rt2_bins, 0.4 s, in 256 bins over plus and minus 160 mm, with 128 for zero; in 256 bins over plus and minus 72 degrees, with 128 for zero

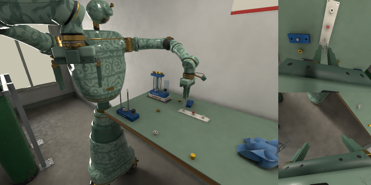R 486 -278 326, 0 0 -100, 50 87 -1, 110. L 540 326 118, 0 0 -100, 8 -100 0, 19. Base. Camera 925 -401 467, -70 60 -39, 65 76 -1

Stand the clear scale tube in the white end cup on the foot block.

0 128 128 128 128 128 128 0 128 128 146 128 128 128 222 128 128 128
